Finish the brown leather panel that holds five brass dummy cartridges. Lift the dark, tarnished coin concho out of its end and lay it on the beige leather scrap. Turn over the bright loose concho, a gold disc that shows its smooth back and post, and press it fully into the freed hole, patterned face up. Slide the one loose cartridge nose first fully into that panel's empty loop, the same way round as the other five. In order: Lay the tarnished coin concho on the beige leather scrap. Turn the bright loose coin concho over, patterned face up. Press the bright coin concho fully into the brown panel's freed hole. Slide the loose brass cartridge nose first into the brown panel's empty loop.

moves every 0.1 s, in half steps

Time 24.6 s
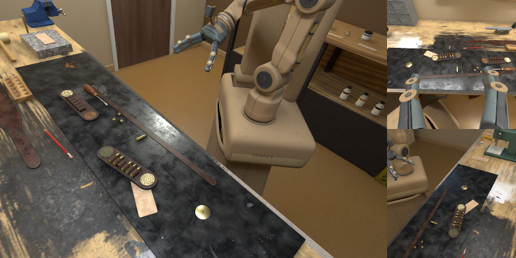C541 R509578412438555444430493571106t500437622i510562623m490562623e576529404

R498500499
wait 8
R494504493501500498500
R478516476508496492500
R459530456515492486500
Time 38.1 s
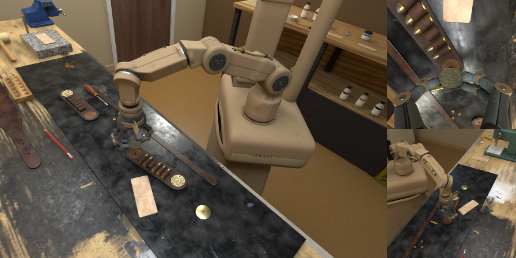C541 R471633376500600500410500457033t500475608i510522609m490521609e520566393

hold
hold
R500500498
hold
R501496496498508500500
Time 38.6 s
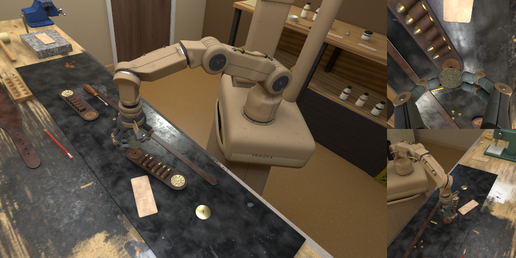C541 R471633376500600500409500458033t500475608i510522609m490521609e520566393

R504492489494520501500
R508490482492530502500
R511490475490534502500
R512492471488534503500
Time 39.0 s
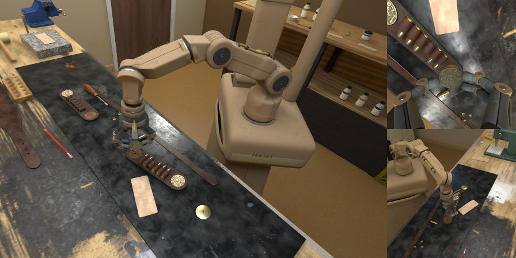C541 R472631372498600494403497476033t500475608i510522609m490521609e522562393

R515494466488534503500
R516496461488534503500
R517498459488534503500
R519498457488534503500
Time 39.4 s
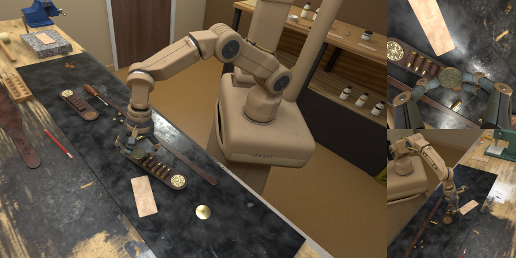C541 R475630364494599487400494502033t500475608i510522609m490521609e525557391

R518498455488536503500
R520500452490536502500
R520502452490534502500
R518502453488534503500
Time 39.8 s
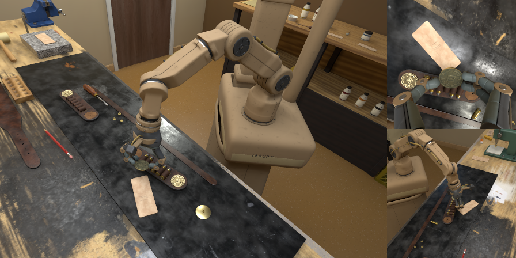C541 R479630354487598482405493529033t500475608i510522609m490521609e529554388

R518504455488536501500
R517506459488536501500
R516506461488534503500
R515506466488534503500
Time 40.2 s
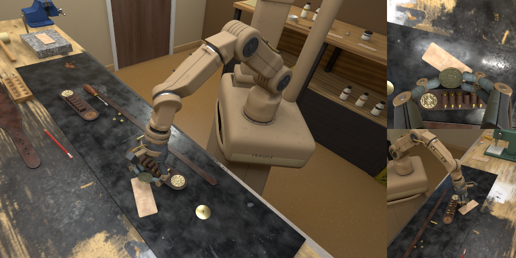C541 R483631344479595477418496557033t500475608i510522609m490521609e533552384

R512508471488536503500
R509510475488534503500
R508512480490530502500
R505512487492522502500
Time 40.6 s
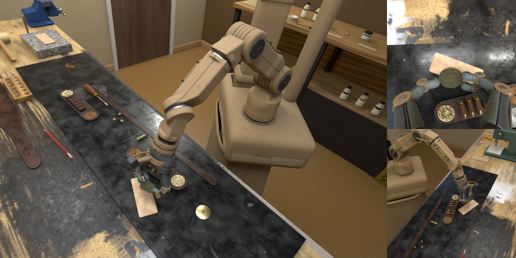C541 R485633339472593476434499575033t500475608i510522609m490521609e535552381

hold
hold
hold
hold
R495514495
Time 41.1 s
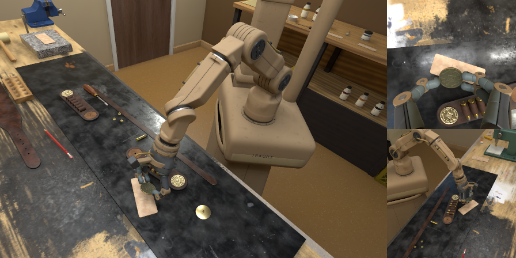C541 R485634339471592476436500576033t500475608i510522609m490521609e536552381

R488528493
R488530493
R493526496
R497520497
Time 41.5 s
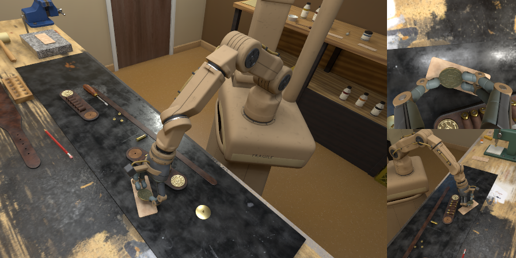C541 R483640337471593476436500576033t500475608i510522609m490521609e533557379

R498514499t500504499i500497499m500498499
R498508499502500500500t500501500i500499500m500499500
Rt500499500i500501500m500501500
Rt500498500i500502500m500502500
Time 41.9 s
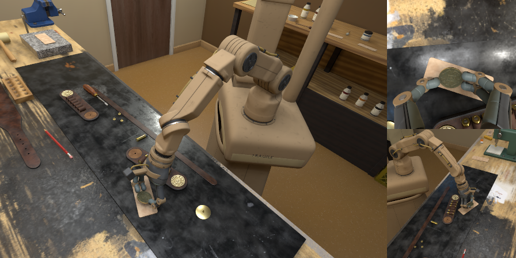C541 R483642337471593476436500577033t500474608i510522609m490521609e532558378

Rt500497500i500503500m500503500
Rt500494500i500507500m500507500
Rt500496500m500507500
hold
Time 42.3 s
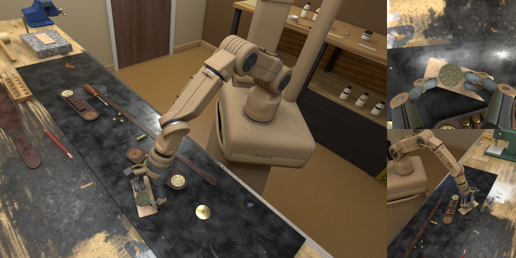C541 R483642337471593476436499576043t500470608i510528609m490527609e532558378

hold
hold
hold
hold
